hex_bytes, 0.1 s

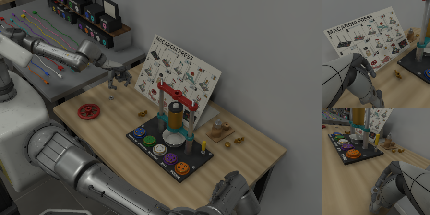R 211 1107 705, -38 92 9, 22 0 98, 8, tips 17 33 121, 18 68 122, 7 48 69, -11 45 61. L -173 986 1229, 15 95 -27, -89 1 -45, 22, tips 15 -24 122, 17 -77 124, 7 -47 80, -11 -44 71. Base. Camera 1869, 1 67 74, 100 -2 0

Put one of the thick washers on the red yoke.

8058027FF800800800FFF8008008008008008008008008008008008006E384784D7FF838804CA8800800800800800800800800800800800800800800800
